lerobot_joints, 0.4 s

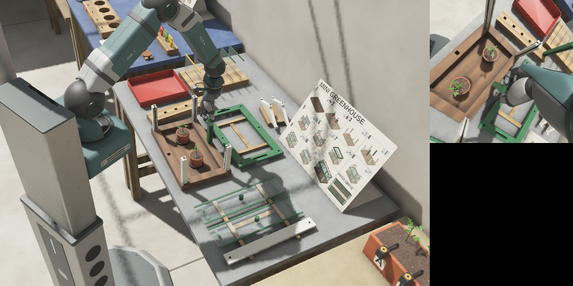R joints 10 46 103 31 -73, 506 -111 142, -27 -54 -80, 36 71 -60, 6, tips 16 48 120, 23 67 93, 4 72 98. Torso joints 768. Base. Camera -506 -892 1233, 59 44 -68, 63 -77 5
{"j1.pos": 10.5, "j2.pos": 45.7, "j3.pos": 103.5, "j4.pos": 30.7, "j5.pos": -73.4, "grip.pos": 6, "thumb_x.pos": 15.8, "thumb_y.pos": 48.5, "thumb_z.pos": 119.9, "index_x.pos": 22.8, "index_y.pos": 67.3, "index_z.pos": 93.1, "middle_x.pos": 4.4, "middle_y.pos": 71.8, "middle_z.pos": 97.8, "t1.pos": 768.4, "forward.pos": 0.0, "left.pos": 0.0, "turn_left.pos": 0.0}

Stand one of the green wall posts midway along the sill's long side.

{"j1.pos": 10.3, "j2.pos": 47.0, "j3.pos": 103.0, "j4.pos": 29.9, "j5.pos": -73.3, "grip.pos": 0, "thumb_x.pos": 16.1, "thumb_y.pos": 57.0, "thumb_z.pos": 116.0, "index_x.pos": 22.6, "index_y.pos": 65.8, "index_z.pos": 93.6, "middle_x.pos": 4.5, "middle_y.pos": 70.9, "middle_z.pos": 98.1, "t1.pos": 768.5, "forward.pos": 0.0, "left.pos": 0.0, "turn_left.pos": 0.0}
